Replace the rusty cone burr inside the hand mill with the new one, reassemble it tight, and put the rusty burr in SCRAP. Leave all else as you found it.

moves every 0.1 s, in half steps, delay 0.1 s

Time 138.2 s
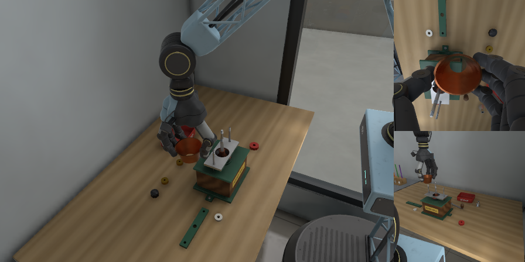C539 R484640399501600500412501548071t500449675i530531678m500544678r470529678e575504402

R467608476
R474612483
R483612489
R491604494
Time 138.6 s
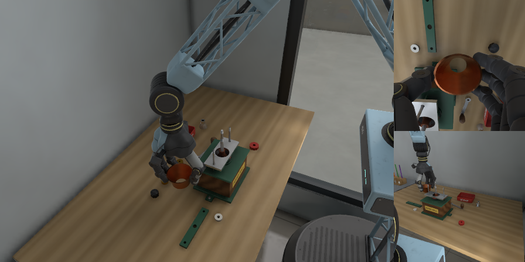C539 R478662395501600500412501548071t500449675i530531678m500544678r470529678e560515400

R497586497
R500558500
R501534501
R501514501
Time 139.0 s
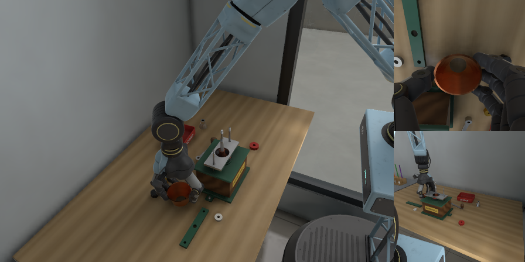C539 R477678394500600500412500548071t500449675i530531678m500544678r470529678e553522400

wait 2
Rt500501500
Ri500499500
Rt500499500i500501500r500501500
Rm500501500
Rt500499500i500501500
Rt500499500i500501500m500502500r500502500
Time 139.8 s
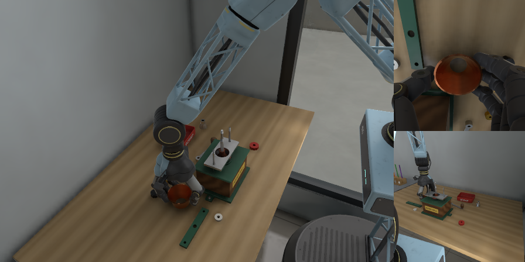C539 R477679394500600500412500548073t500448675i530532678m500544678r470530678e552522400

Rt500498500i500502500m500503500r500502500
Rt500494500i500506500m500506500r500506500
Rt500491500i500512500m500509500r500512500
Rt500489501i500518500m500511501r500518500
Ri500518500r500519500
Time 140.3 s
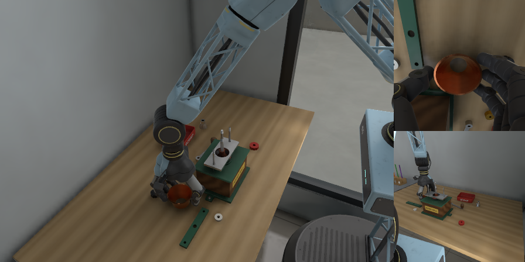C539 R477679394500600500412500548089t500441676i530543679m500553678r470542678e552522400

Rt500496500m500504500r500514500
R500496500t500499500
R500478500t500501500m500499500
R500454500t500502500m500499500
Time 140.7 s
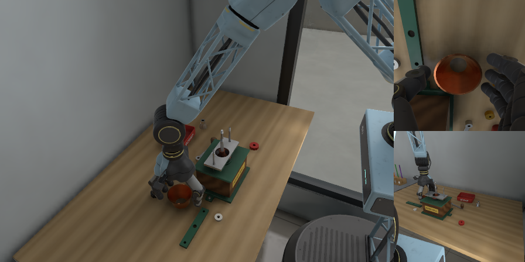C539 R477676394500600500412500548096t500437676i530555678m500557678r470555678e553521400

R504428501t500503500
R507414504t500504500
R516402510
R527398518
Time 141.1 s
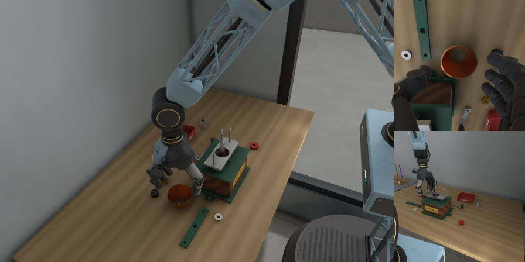C539 R478661395500600500412500548093t500440676i530555678m500556678r470555678e563513400

R541400529
R554408536t500501500
R566420545
R576432551
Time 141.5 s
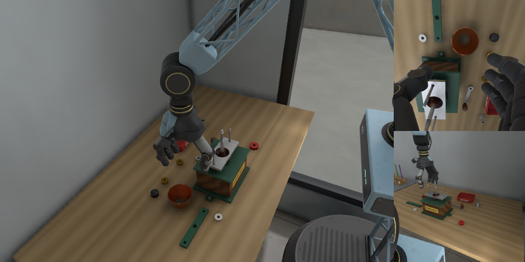C539 R488642402499600500412499548092t500441676i530555678m500556678r470555678e579501403

R580438556500502497500
R580442556
R577446550
R570456546
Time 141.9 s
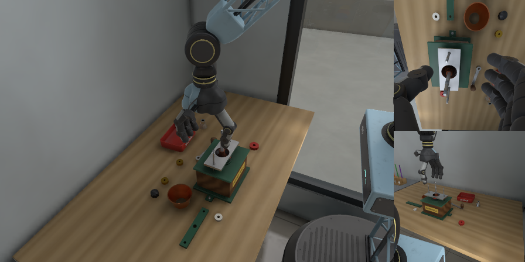C539 R504631412499600500413500548092t500441676i530555678m500556678r470555678e597493406

R550478535
R530508524
R513542510
R504566504
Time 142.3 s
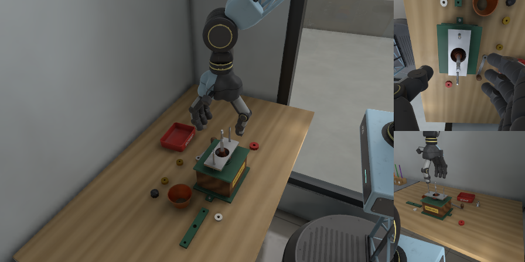C539 R512631418500600500413500549092t500441676i530555678m500556678r470555678e602491406

R500578500
R500580500
R500578500
R500576500
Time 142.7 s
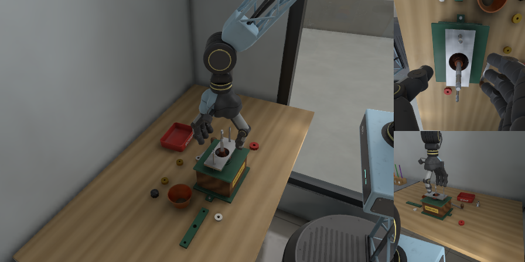C539 R512647418501600500413501548092t500441676i530555678m500556678r470555678e592495408

R500560500
R500542500
R500520500
hold
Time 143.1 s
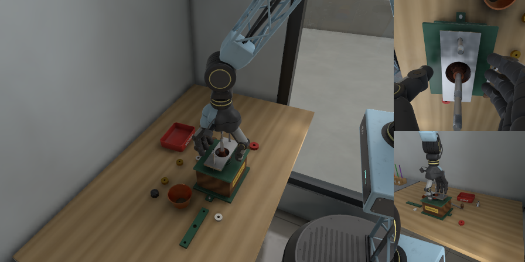C539 R512656418501600500413501548092t500441676i530555678m500556678r470555678e585498409

hold
hold
Rt500503500i500497500m500497500r500497500
Rt500505500i500496500m500495500r500495500
Ri500496500
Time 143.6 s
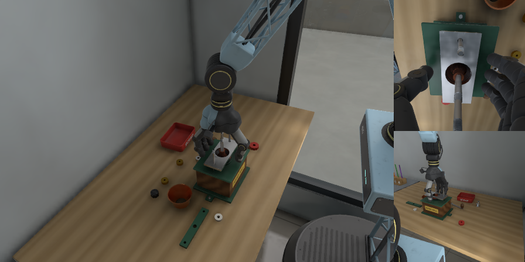C539 R512656418500600500413500548090t500442676i530554678m500555678r470554678e585498409

Rt500504500i500495500m500495500r500495500
Rt500504500i500495500m500495500r500495500
Rt500504500i500495500m500495500r500495500
Rt500505500i500495500m500495500r500495500
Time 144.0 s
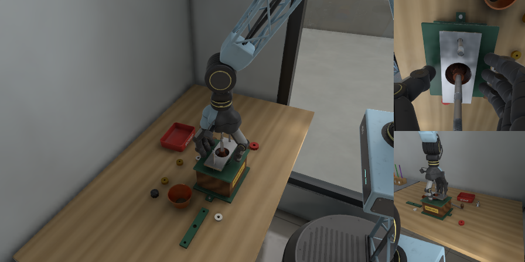C539 R512656418500600500413500548079t500447676i530549678m500549678r470548678e585498409

Rt500505500i500495500m500495500r500495500
Rt500505500i500495500m500495500r500495500
Rt500505500i500495500m500495500r500495500
Rt500505500i500495500m500495500r500495500
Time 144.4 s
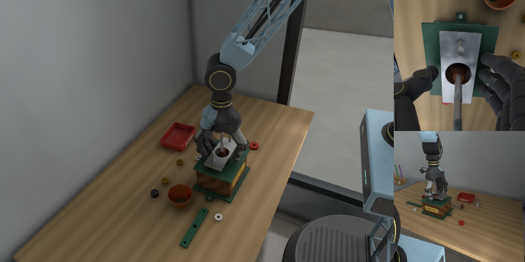C539 R512656418500600500413500548068t500452676i530543678m500544678r470543678e585498409

Rt500505500i500494500m500495500r500495500
Rt500505500i500494500m500495500r500494500
Rt500505500i500494500m500495500r500494500
Rt500501500i500499500m500495500r500499500
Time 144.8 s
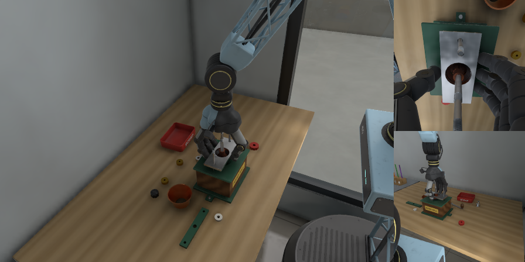C539 R512656418500600500413500548057t500457676i530537679m500537678r470537679e585498409

Ri500499499m500499499r500499499
Rt500508498i500496498m500497499r500495498
Rt500515497i500492498m500494499r500491498
Rt500520495i500490498m500491498r500489498
Rt500519496
R501492499i500490498m500491498
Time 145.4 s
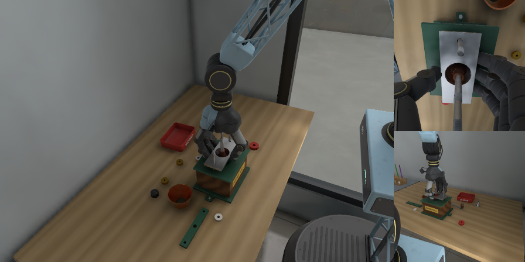C539 R512656418500600500413500548055t500458676i530536678m500536678r470536678e585498409

R501482499
R501468499
R500456500
R500448500
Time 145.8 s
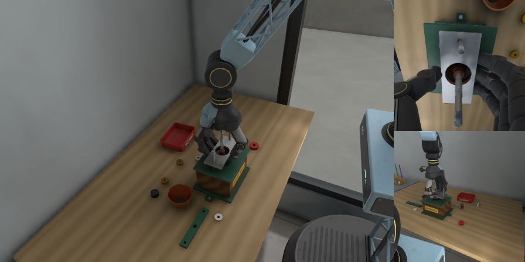C539 R512652417500600500412500548055t500459676i530536678m500536678r470536678e589496408

R500448500
R500460500
hold
R500494500
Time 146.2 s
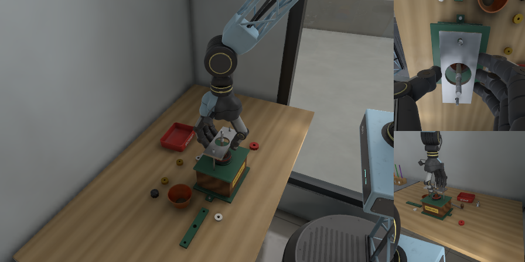C539 R512643417500600500413500548055t500459676i530536678m500536678r470536678e594494408

hold
hold
R501488501
R501476501
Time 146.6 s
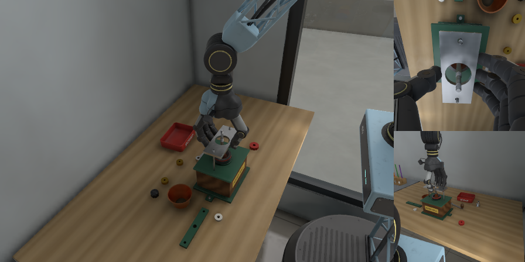C539 R512643417500600500412500548055t500458676i530536678m500536678r470536678e595494407

R501458501
R500448500
R500440500
R496436501
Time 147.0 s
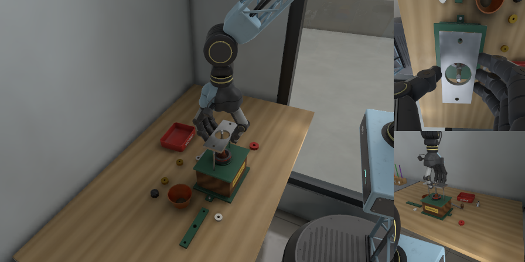C539 R512633417500600500413500548055t500458676i530536678m500536678r470536678e601491406

R477436506
R458446509
R434488513
R422538516
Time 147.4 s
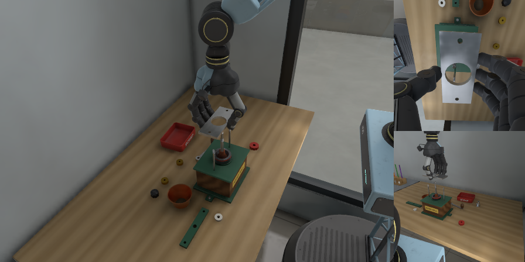C539 R506623419500600500413500548055t500458676i530536678m500536678r470536678e600492407

R417570517
R420576516
R422574514
R424576515
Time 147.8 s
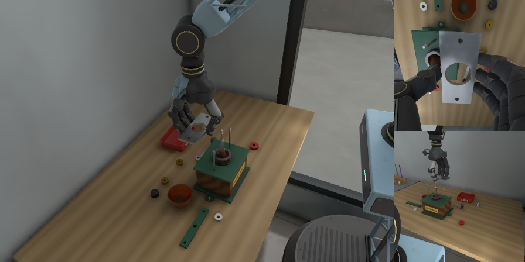C539 R488638422501600500413501549055t500459676i530536678m500536678r470536678e580501410

R425580514
R429582515
R438588512
R449594509
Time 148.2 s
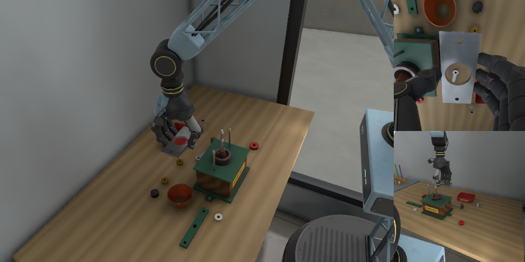C539 R474654425501600500413501548055t500459676i530536678m500536678r470536678e563514413

R463602506
R473604505
R484594504
R493578501
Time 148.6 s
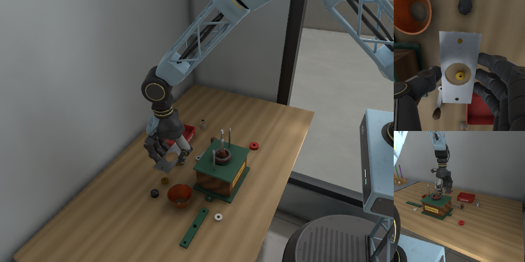C539 R468672426501600500413501548055t500459676i530536678m500536678r470536678e550526415

R500552500
R501532499
R500512500
hold
